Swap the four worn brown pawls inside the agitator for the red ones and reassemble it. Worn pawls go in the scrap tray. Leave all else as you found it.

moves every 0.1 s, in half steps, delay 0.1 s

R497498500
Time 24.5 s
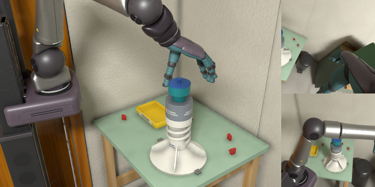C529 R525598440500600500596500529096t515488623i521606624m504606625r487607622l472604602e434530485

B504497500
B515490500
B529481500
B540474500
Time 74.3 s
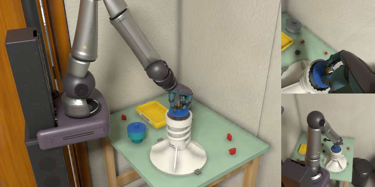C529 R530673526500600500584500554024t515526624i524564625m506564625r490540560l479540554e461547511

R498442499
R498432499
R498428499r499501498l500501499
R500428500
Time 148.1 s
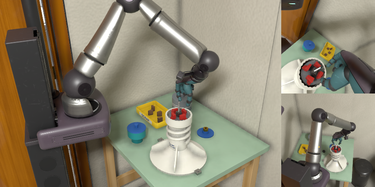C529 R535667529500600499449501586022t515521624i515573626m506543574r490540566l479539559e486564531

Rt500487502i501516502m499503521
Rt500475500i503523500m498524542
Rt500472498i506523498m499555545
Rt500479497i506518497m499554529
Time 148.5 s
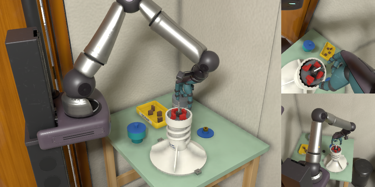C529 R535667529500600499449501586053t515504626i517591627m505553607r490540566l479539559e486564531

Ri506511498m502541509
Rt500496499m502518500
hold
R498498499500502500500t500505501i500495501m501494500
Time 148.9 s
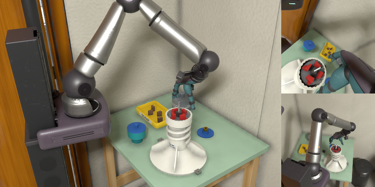C529 R535667529500600499449501586096t515488623i524605624m506605626r490540566l479539559e486564531

R502494501500508500500t500511501i500488501m500489500
R508490506503518500500t500513501i500488501m500489500
R523496516506540499500t500512500i500493499m500489500
R539506531507560497500t500512500i500493499m500488500
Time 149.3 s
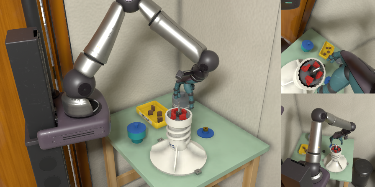C529 R536666530500600500456500590076t515501624i524592626m506593626r490540566l479539559e485563531

R556526545507580497500t500512500i500491500m500488500
R567542558507590497500t500506500i500489500m500495500
R569558565507596497500t500504500i500496500m500496500
R570570567505600496500t500502500i500496500
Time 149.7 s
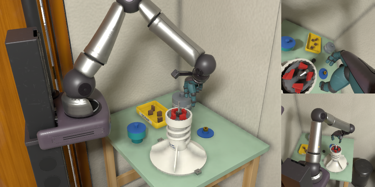C529 R544671537502600503492498600056t515511624i524582626m506583626r490540566l479539559e486564532

R566582570502602497500t500504500i500499500m500496500
R561590569501602496500t500501500i500498500m500499500
R555598567500602497500t500507499i500497499m500496499r500500499
R550604563500602500500t500499500i500499500m500501500r500500501
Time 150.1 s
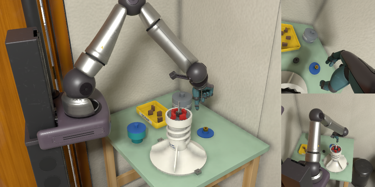C529 R555683548504600503545496589051t515514624i524580626m506580626r490540566l479539559e487568538

R546608560499602502500m500501500r500500501e506568583
R540614558499602504500r500500501e500582596
R535616555499600504500i500501500
R529618553499600504500
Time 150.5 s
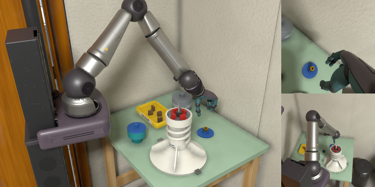C529 R563700558503600500585497553051t515514624i524580626m506580625r490540567l479539559e488577550

R523612544500594503500
R514604535500584503500
R506586522502562501500
R503568512502542501500
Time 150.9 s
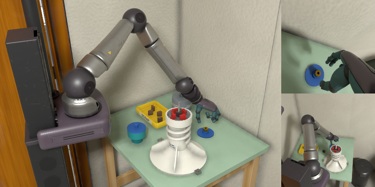C529 R567717565500600500600500506052t515513624i524581626m506580625r490540567l479539559e487593564

R499544504500522500500
hold
hold
hold
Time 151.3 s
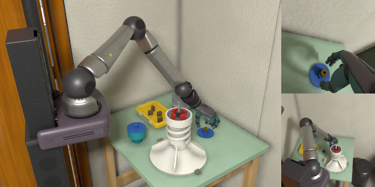C529 R567725566500600500600500493052t515513624i524581626m506580625r490540566l479539559e486603570

hold
hold
R501512498t500505500i500495500m500495500
R501524498
R501532498t500505500i500495500m500495500
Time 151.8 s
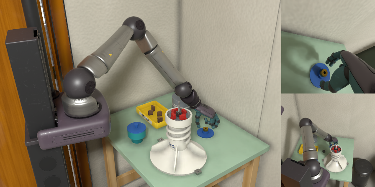C529 R567725566500600500600500493051t515514624i524580626m506580625r490540566l479539559e486603570

R500532497t500504500i500495500m500495500
R498526499t500504500i500494500m500495500
R498518499t500504500i500494500m500495500
Rt500504500i500494500m500495500
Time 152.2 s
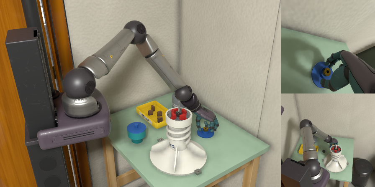C529 R567730566500600500600500493038t515520625i524573626m506573625r490540566l479539559e487608572

Rt500504500i500494500m500495500
Rt500505500i500494500m500495500
Rt500505500i500494500m500495500
Rt500502500i500494500m500495500
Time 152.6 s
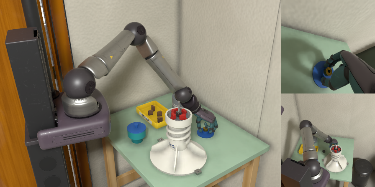C529 R567731566500600500600500493027t515524625i524566626m506567625r490540566l479539559e487609572

Rt500504499i500497499m500498499r500500499
Rt500511497i499495498m500496498r500500497l500500499
Rt501519495i499493497m500494497l500500497
Rt502519495m500493497r500500497l501500497
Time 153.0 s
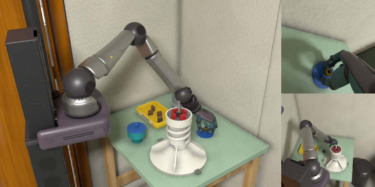C529 R567731566500600500600500493025t515524625i524563626m506565625r490540566l479539559e487609572

Rt502519495i499491497m499492497r500500497
Rr500500497l501501498
Rr500500497l500500498
R500496497r500500497l500500498
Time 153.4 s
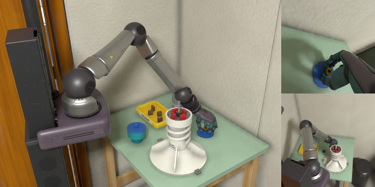C529 R567731566500600500600500493023t515526624i524563625m506564625r490540561l479540555e487609572

R500478497l500500498
R500452497r500501497l500501498
R494414495
R488382489
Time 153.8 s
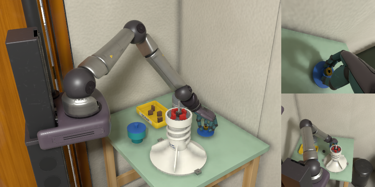C529 R567728566500600500600500493023t515526624i524563625m506564625r490541558l479540553e487607572

R478358482r499501499l500501498
R471344475
R465340467500498500500
R459340461500496500500r500501499
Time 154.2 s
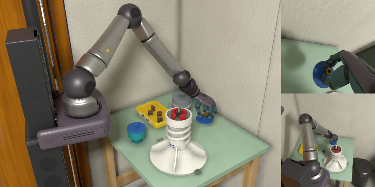C529 R564706564500600500600500493023t515526624i525563625m506564625r490542557l478541551e483588565

R451344455499492502500
R447346450500490503500e440364364
R442350444500486503500e435374347
R438354436502484501500e427386334
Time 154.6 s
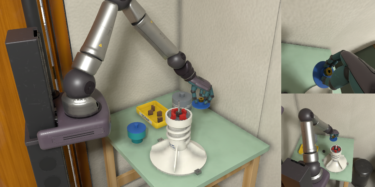C529 R556679556500600500600500498023t515526624i525563625m506564625r490542556l478542551e471561543

R433360429500478500500e416402326
R429370424500474500500
R429392424500468500500
R434414428500466500500
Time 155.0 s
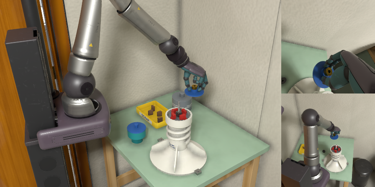C529 R547661546500600500600500508023t515526624i525563625m506564625r490542556l478542551e462549523

R442440436499464502500
R451460445499466502500
R458476452499466502500
R464488457500466500500
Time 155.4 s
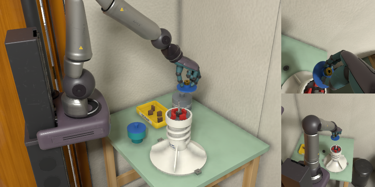C529 R538651536499600500597501526023t515526624i525563625m506564625r490542556l478542551e448544505

R466498458500464500500
R470508459501462498500
R470522459501456498500
R475534462501454498500
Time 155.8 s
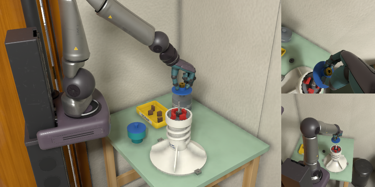C529 R533651530499600499590501544023t515526624i525563625m506564625r490542556l478542551e443544502

R481542472501460498500
R489542485501472498500
R494532491
hold
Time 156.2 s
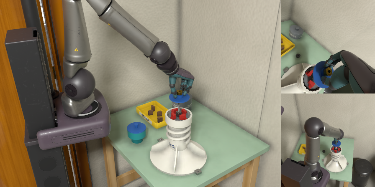C529 R530658526500600500579500561023t515526624i525563625m506564625r490542556l478542551e447544499

hold
hold
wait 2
R498502499
R497504500
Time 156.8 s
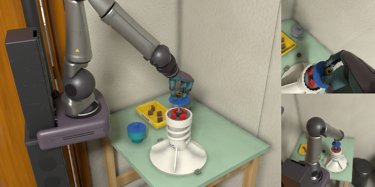C529 R530659525500600500578500562023t515526624i525563625m506564625r490542556l478542551e449544498

R497510500
R498512499
R498518499
R500524497
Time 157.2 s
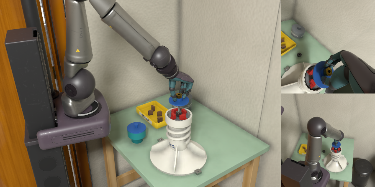C529 R529661526500600500578500562023t515526624i525563625m506564625r490542556l478542551e450545498

R498526499
R498528499
R498534499
R498540499
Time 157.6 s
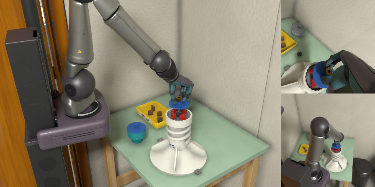C529 R530664526500600500578500562023t515526624i525563625m506564625r490542556l478542551e454545495

R500544500t503518495i497491497r500501500e547518462
R500540500e544520460
R498528499e531514471
Re517508483
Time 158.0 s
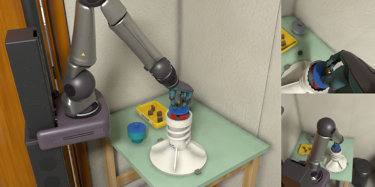C529 R530671526500600499578500562023t516526624i523563625m506564625r490543556l478542551e461548490

hold
hold
Rt500518495m501492497
hold
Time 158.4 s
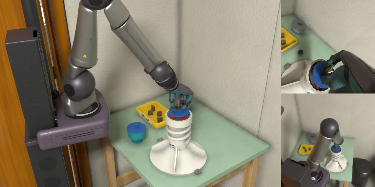C529 R530673525500600499578500562023t516526624i523563625m506564625r490543556l478542551e463549488

Rt500514497i499493499m500494498
Rt501505499i500498499m499498499
Rt501499500i500501500m499501500
R498496499t501497500i500503500m500503500
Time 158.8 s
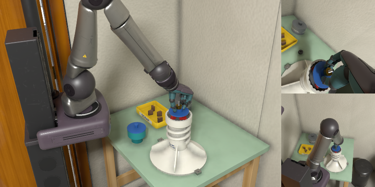C529 R530673525500600499578500562024t516525624i523563626m506564625r490543556l478542551e463549488

R500492500t500495500i500505500m500505500
R500476500t499489500i500514500m500513500r500498503l500499504
R499458502t499493500i500511500m500511500r500499503l500499503
R498444506498504503500m500507500r500498507l501498506
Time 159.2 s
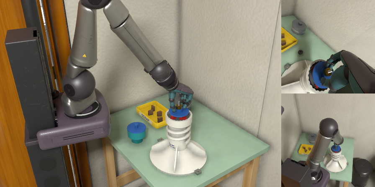C529 R530672526500600500578500562035t516520625i523570626m506571625r490543557l478541551e462548489

R494444515494508508500r500500504l500500503
R493464534492514514500m501500500r500500504l500500503
R494490553490518517500t500501500r500500502l500500502
R497522572490522517500r500500502
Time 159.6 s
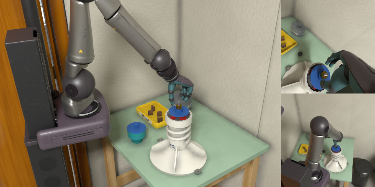C529 R529664528497600497580504560047t515516624i523577626m506578625r490541563l478540557e454545498

R500546586491522516500i501500500
R502574600495522511500r500499501l501500501
R504596611498518503500r500499501
R507614613502514494500
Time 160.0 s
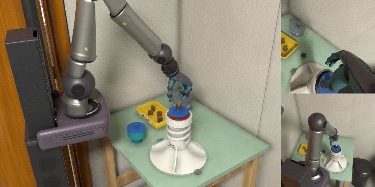C529 R529669540487599494586514550046t515516624i524577626m507578625r490541565l478540558e460547507

R508626612505510486500r500500501l500499501
R512636603508508481500
R515642595510506480500
R518648582508504481500
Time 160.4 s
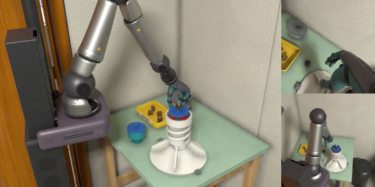C529 R531691559492600496589509544046t515517624i524577626m507578625r490540566l479539560e483560527

R519650570
R516642553504502491500
R512630538
R506608522
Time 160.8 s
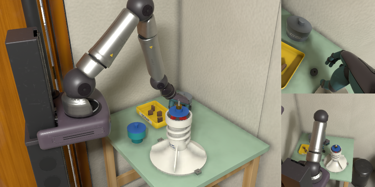C529 R535714570499600499590501543046t515517624i524577626m507578625r490540566l479539560e499579538

R503584510
R500554503
R500528500
hold
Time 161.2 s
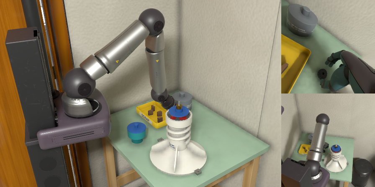C529 R535726573500600499590500543046t515517624i524577626m507578625r490540566l479539560e504589541

hold
hold
hold
R500508497t500505500i500494500m500495500
R498516496
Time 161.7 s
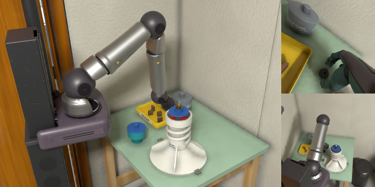C529 R535728573500600500591500543046t515517624i524577626m507577625r490540566l479539560e505590541

R498522496i500494500m500495500
R500522497t499504500i500494500m500495500
R500518497t499504500i500494500m500495500
R500512497t500504500i500494500m500495500
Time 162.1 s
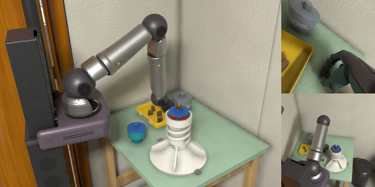C529 R535731572500600500590500543033t515522625i524569626m507571625r490540566l479539560e507593541

Rt500505500i500494500m500495500
Rt501500500i500499500m500495500
Rt500502499i499498499m500499499
Rt501510498i499494498m499497498r500500499l500501499
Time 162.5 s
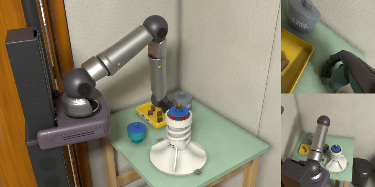C529 R535732572500600500591500542028t515523625i524566626m507566626r490540566l479539560e507594541

Rt501518495i498491497m499494497r500500497l501500497
Rt501516496i499492498
Rr500500497l501501497
Rr500500497l501501497
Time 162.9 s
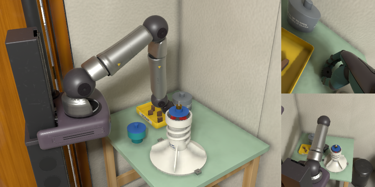C529 R535732572500600500591500543025t515525624i524565625m506566625r490540563l479539557e507595541

R498496499t501515497i499491498
R498478499t501515496m500493498r500500497l500500498
R498454499t501516496r500500497l500500498
R500416497i498491497l500500498
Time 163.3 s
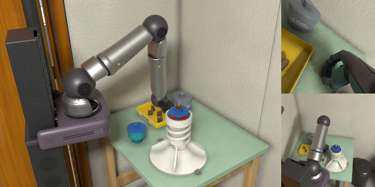C529 R535731572500600500591500543025t515525624i525564626m506566625r490540560l479540554e507594541

R500386497r500501497l500501498
R500358497t502517495i498491497m500492497
R498344496l500501499
R496336495t502518495i498490497r499501499l500501499
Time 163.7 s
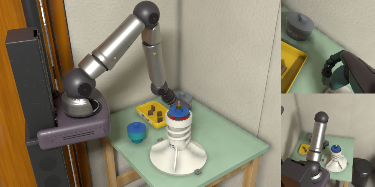C529 R535711572500600500591500542024t515526624i524564625m506566625r491541557l479541552e495575538

R496332492t502519495i498489497m500491497
R495332489500496500500r499501499
R494332484500492500500r500502499
R492334477500484500500
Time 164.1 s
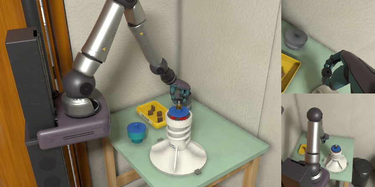C529 R535688571500600499590500543024t515526624i524564626m506566625r490542556l478542551e480561534

R492336467502476501500
R489346453502464501500
R490360436499456502500e422458382
R488388420499446502500e436472397
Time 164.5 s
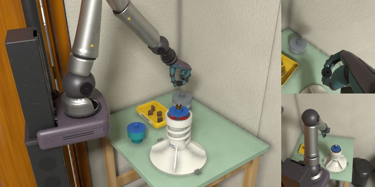C529 R534661565500600500582500558024t515526624i524564626m506566625r490543556l478542551e458547516

R487412412500440500500
R486442396500428500500
R485466381501416498500
R486494369503408500500
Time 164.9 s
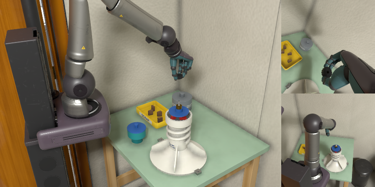C529 R532650552500600499561501579024t515526624i524564626m506566625r490543556l478542551e452545507

R485520363503404500500
R488538376502410501500
R489550396502420501500
R493552428502440501500
